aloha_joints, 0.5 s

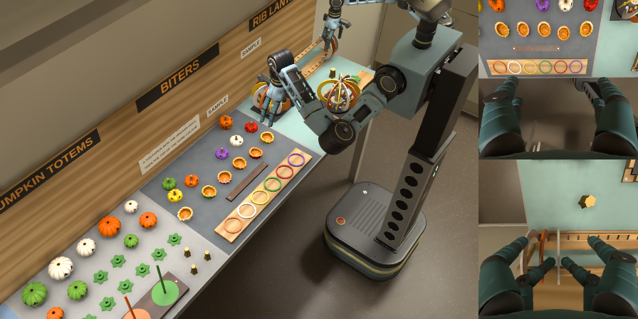R joints 90 43 -102 73 94 -78 -62, 565 -284 143, 0 0 -100, -2 100 0, 87, tips 19 -52 131, 19 51 131, -19 12 131, -19 -12 131. L joints -63 83 90 112 98 -115 107, 338 458 339, 0 0 -100, 0 -100 0, 112, tips 19 66 131, 19 -66 131, -19 -66 131, -19 66 131. Torso joints 740. Base. Camera -385 1499 1514, 44 -50 -75, -76 -64 -2
[-1.098, 1.450, 1.565, 1.961, 1.705, -2.014, 1.871, 1.00, 0.019, 0.066, 0.131, 0.019, -0.066, 0.131, -0.019, -0.066, 0.131, -0.019, 0.066, 0.131, 1.576, 0.759, -1.784, 1.273, 1.636, -1.369, -1.081, 0.78, 0.019, -0.052, 0.131, 0.019, 0.051, 0.131, -0.019, 0.012, 0.131, -0.019, -0.012, 0.131, 0.740, 0.000, 0.000, 0.000]

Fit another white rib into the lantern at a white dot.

[-1.098, 1.451, 1.565, 1.961, 1.705, -2.014, 1.871, 1.00, 0.019, 0.066, 0.131, 0.019, -0.066, 0.131, -0.019, -0.066, 0.131, -0.019, 0.066, 0.131, 1.559, 0.755, -1.785, 1.268, 1.628, -1.351, -1.078, 0.78, 0.019, -0.052, 0.131, 0.019, 0.051, 0.131, -0.019, 0.009, 0.130, -0.019, -0.009, 0.130, 0.740, 0.000, 0.000, 0.000]
